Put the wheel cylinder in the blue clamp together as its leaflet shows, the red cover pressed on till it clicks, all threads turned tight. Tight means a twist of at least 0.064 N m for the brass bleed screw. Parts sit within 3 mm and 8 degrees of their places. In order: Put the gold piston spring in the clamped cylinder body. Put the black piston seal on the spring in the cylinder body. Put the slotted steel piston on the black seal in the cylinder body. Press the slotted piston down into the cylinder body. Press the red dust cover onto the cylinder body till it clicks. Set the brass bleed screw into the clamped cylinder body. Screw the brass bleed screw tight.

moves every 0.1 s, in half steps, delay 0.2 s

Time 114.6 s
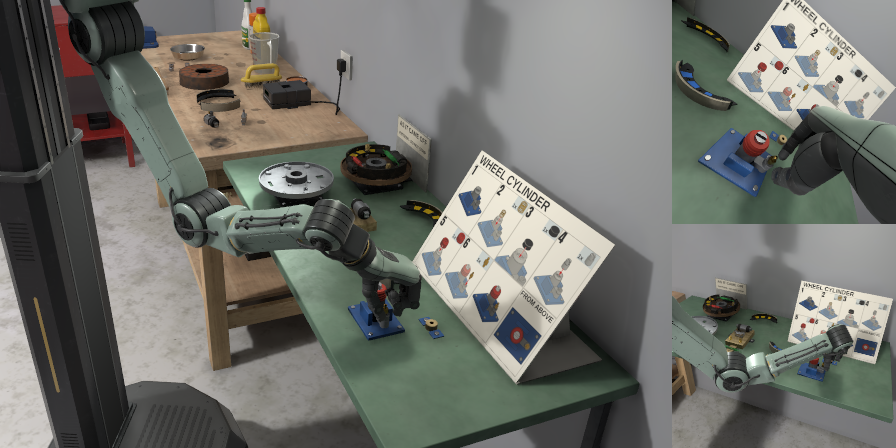C529 R524694509504600501593496537005t519539649i521574650m508552589r487549580e431664543

R520500521
R512500516
R497500508502498500500t501501500
R489500507
R489500509500500500500t503503500
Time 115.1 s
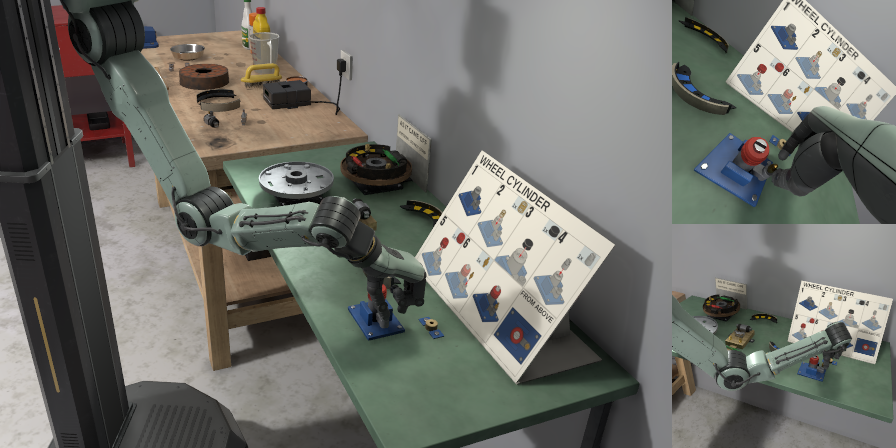C529 R526694512504600502593496538007t517537649i521574650m508552589r487549580e432664544

R491500511t504503500
R494500513
R498500514t505504499
R496500512
R484500502t504506499
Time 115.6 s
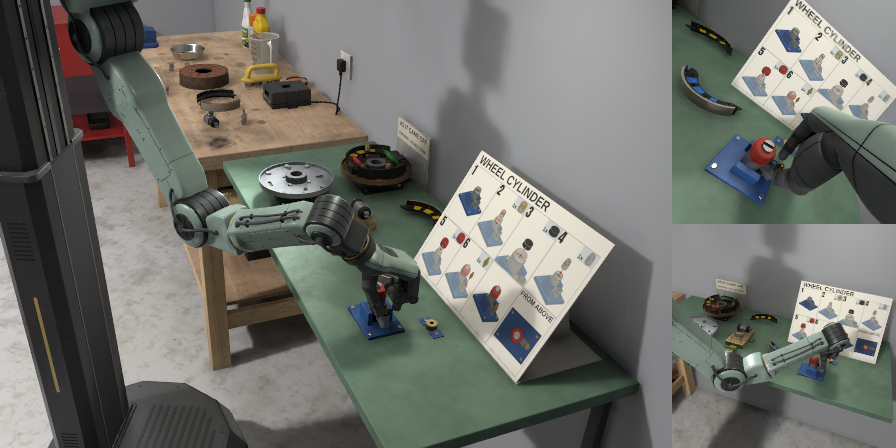C529 R524694514504600502593496538008t518536649i521574650m508552589r487549580e430665545

R471500488t502506499
R480500485t500502500
R498498488t498498500
R506500489i500497499
R506500487t498498500i500496499
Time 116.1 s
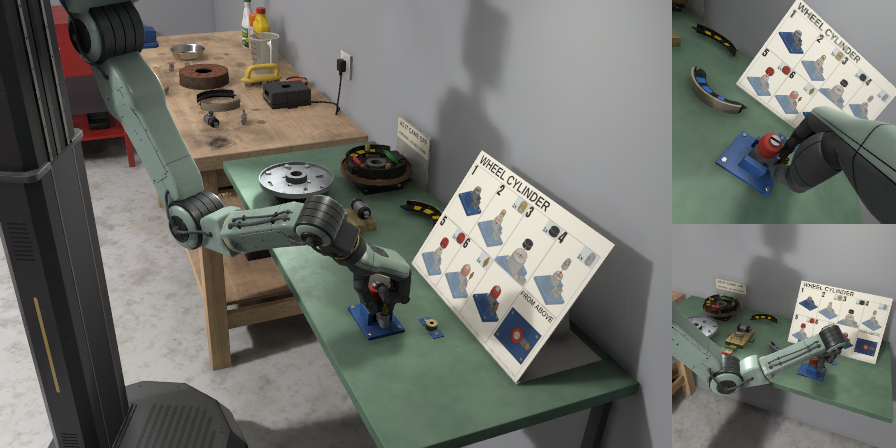C529 R520694513504600502592495538004t522542648i521577651m508552589r487549580e427667546

R502500486t499499500
R498500486i500495499
R494500487
R495500491i501494498
R511500495i501493498
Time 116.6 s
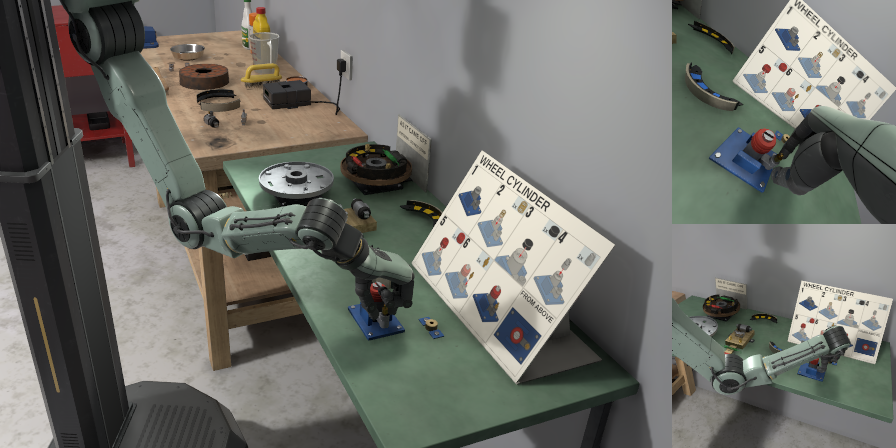C529 R521694510504600502593495538006t520539648i520577651m508552589r487549580e429665544

R528498502i501493498
R533498512
R528500520i500501500
R510500515i500503501
R495500507
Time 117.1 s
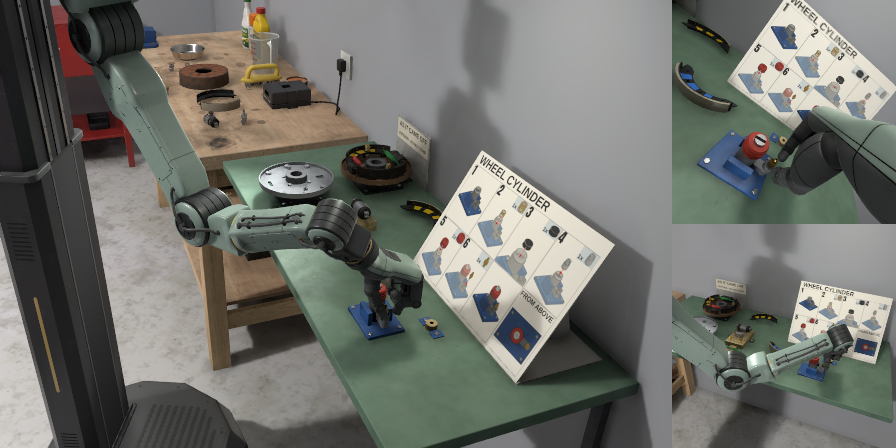C529 R526694511504600502593496538004t519538649i522570649m508552589r487549580e432663543

R489500507
R487500508i499501500
R489500511t504501500
R492500513
R498500516t505503500
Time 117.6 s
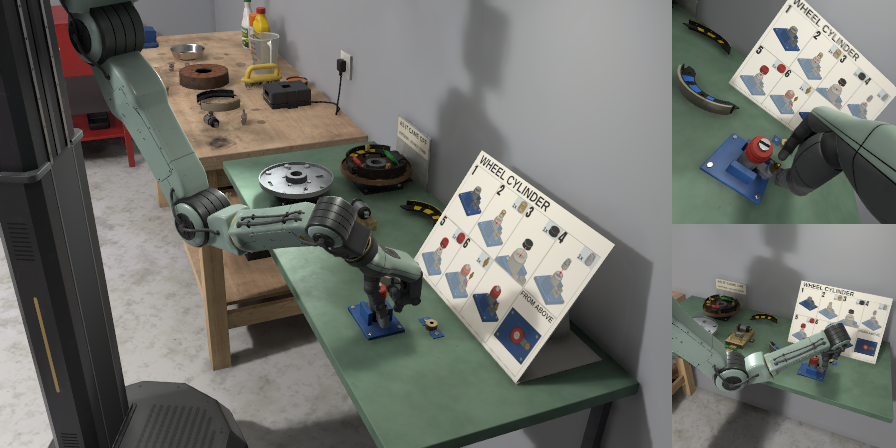C529 R524694513504600502593496538006t517537649i521573650m508552589r487549580e430665545

R498500514
R484500500
R469500488t502506499
R480500485t500502499
R497500490t498499500
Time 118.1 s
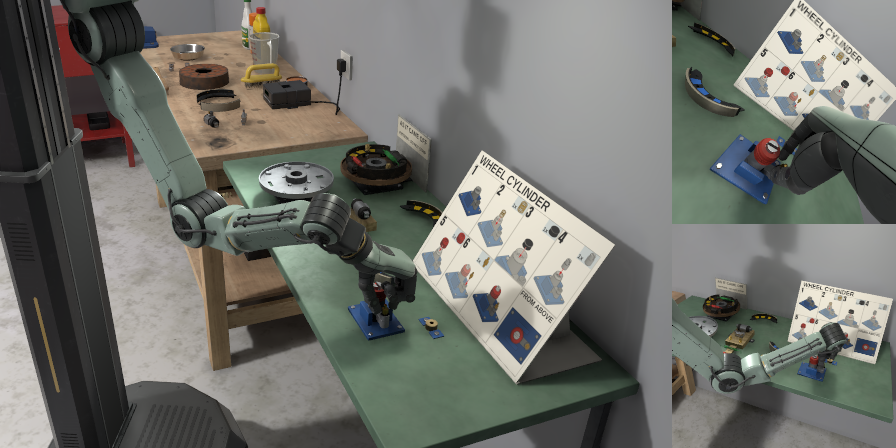C529 R521694514504600502593496538004t522540649i521573650m508552589r487549580e428667546

R506500489
R504500486
R500500486i500497499
R498500486i501496499
R496500487i501495499
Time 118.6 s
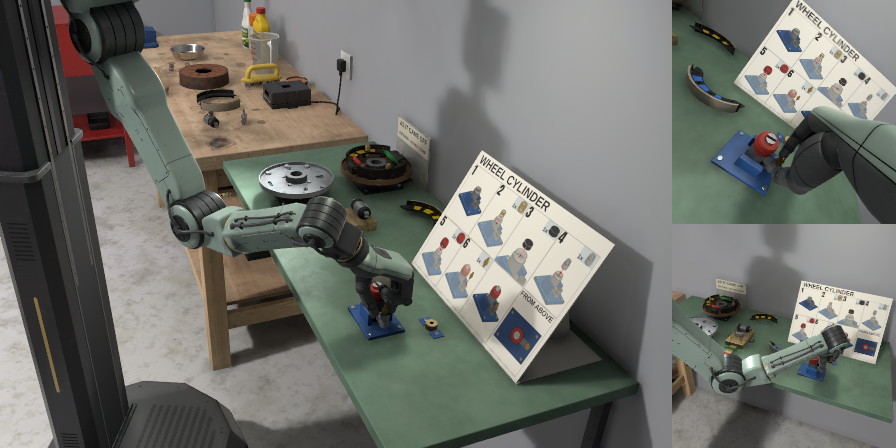C529 R521694511504600502592496538006t520539649i521576651m508552589r487549580e428666544

R495500491i501494499
R511500495i501493499
R528500500
R533500512i501495499
R527500522i500501500
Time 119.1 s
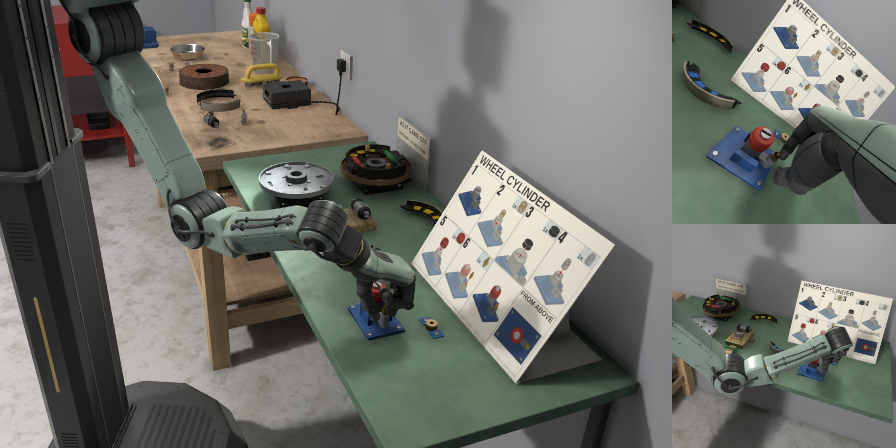C529 R522694509504600502593496538004t520539649i521572650m508552589r487549580e429665543

R510500515i499503501
R495498507
R487500504
R487500506t503502500i500501500
R491500511t504502500
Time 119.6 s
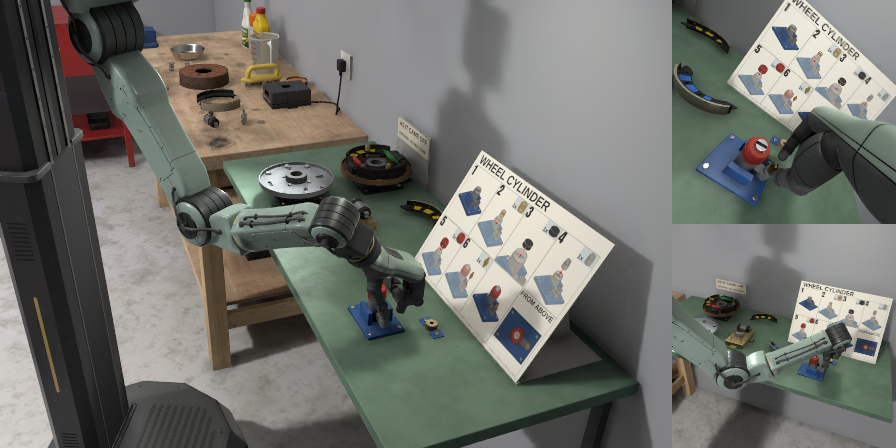C529 R525694512504600502593496538006t517538649i521573651m508552589r487549580e431664544

R492500515
R496500516t505503500
R496500514t505504499
R484500502
R471500488t503505498
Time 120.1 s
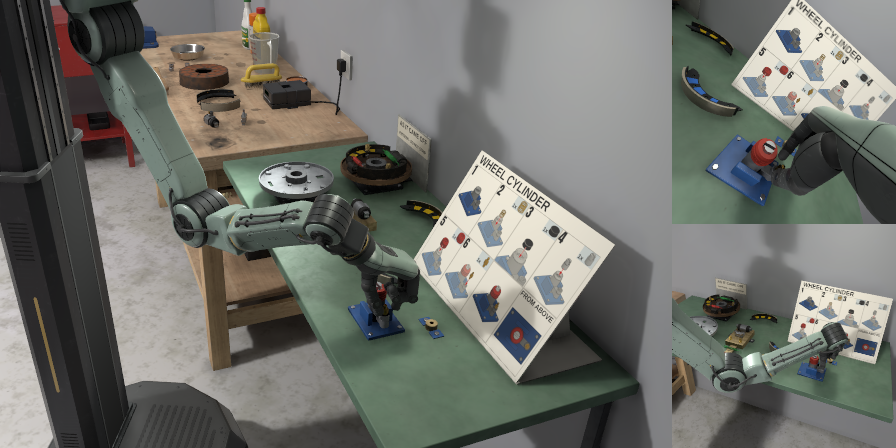C529 R523694515504600502593496538008t520536650i521573650m508552589r487549580e430666546

R480500485t500502500
R498500488t498499500
R506500489i500497499
R504500486
R500500486i500496499
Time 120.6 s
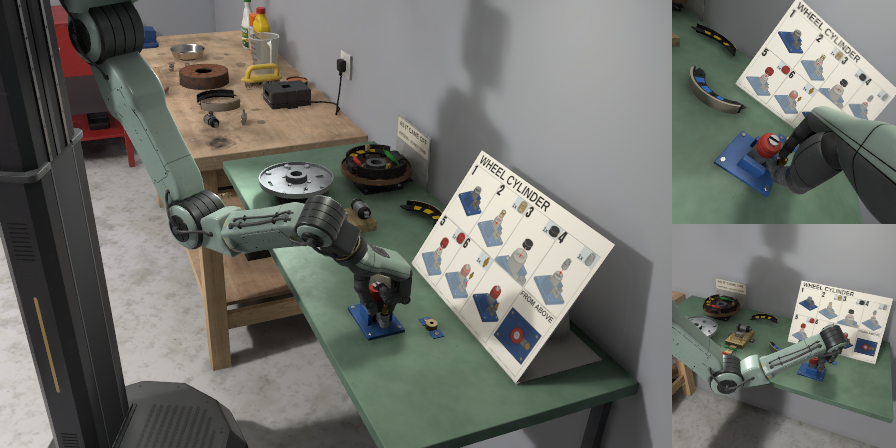C529 R520694513504600502592495538005t521540648i521576651m508552589r487549580e428666545

R498500488
R495500489i500495498
R495500489i500494498
R511500493i501493498
R524500499
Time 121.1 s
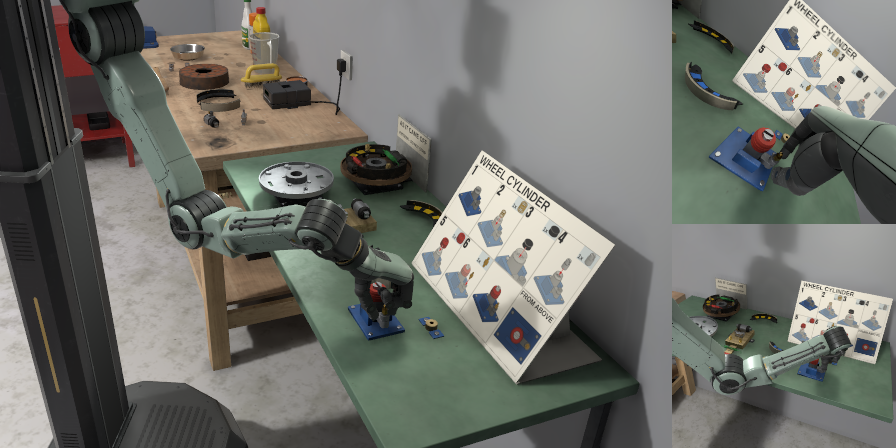C529 R521694509504600502593495538006t520539648i520577651m508552589r487549580e429665544

R522498501
Ri499502501
hold
hold
Ri500501500
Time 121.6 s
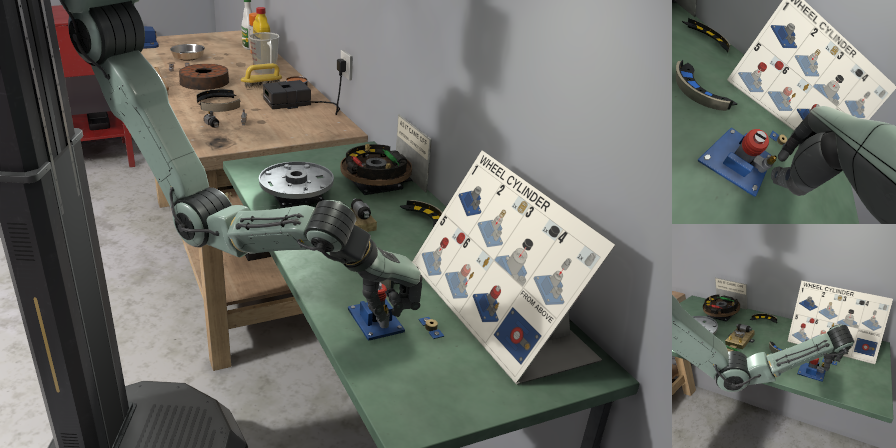C529 R524694509504600502593496538004t520539648i521572650m508552589r487549580e431663542

Ri500501500
hold
hold
hold
hold
hold
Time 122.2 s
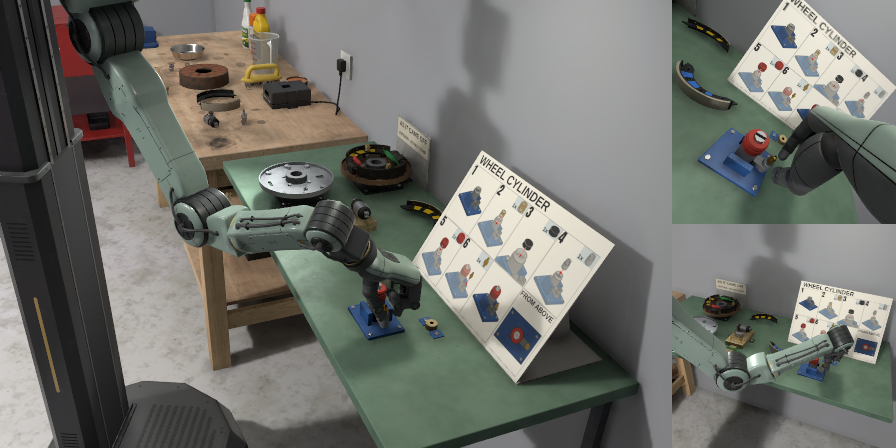C529 R524694509504600502593496538004t520539648i521573650m508552589r487549580e431663542

hold
hold
hold
hold
hold
hold
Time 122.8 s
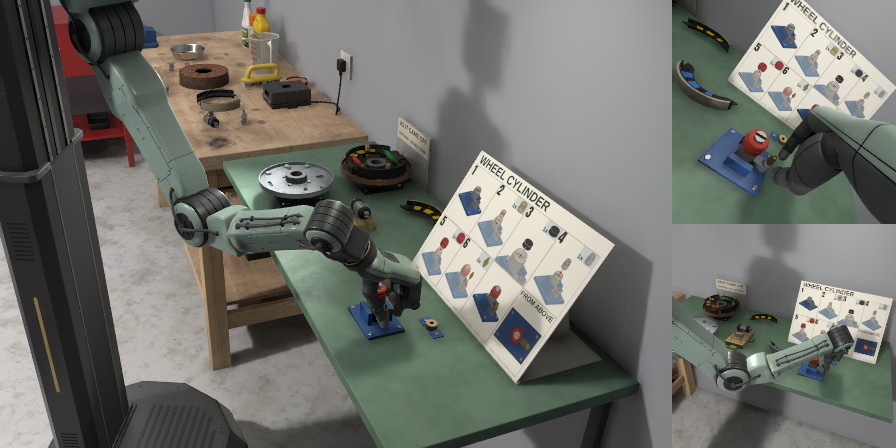C529 R524694509504600502593496538004t520539648i521573650m508552589r487549580e431663542

hold
hold
hold
hold
hold
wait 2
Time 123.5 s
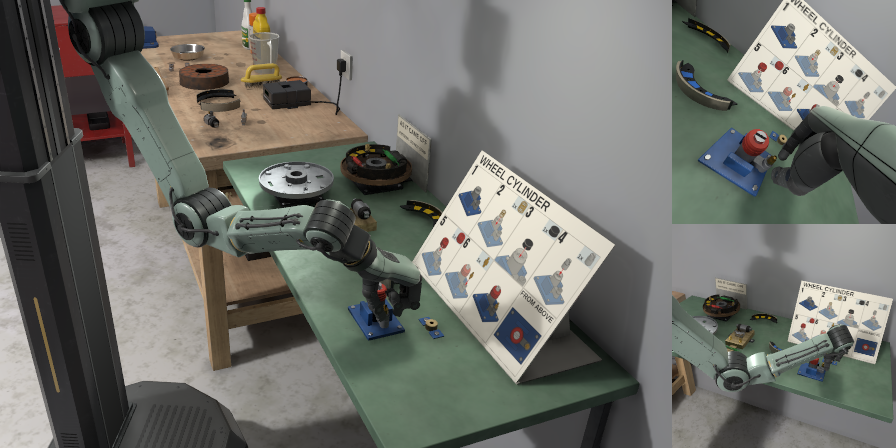C529 R524694509504600502593496538004t520539648i521573650m508552589r487549580e431663542

hold
hold
hold
R511502511
R519502523
R510500517
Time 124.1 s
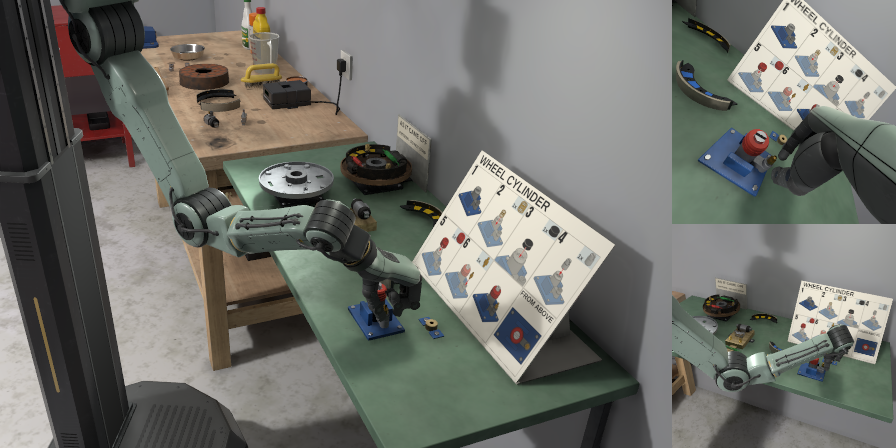C529 R524694509504600502593496538004t520539648i521573650m508552589r487549580e431663542

R497500508
R489500507t502502500
R487500508
R488500513t504502500
R492500515
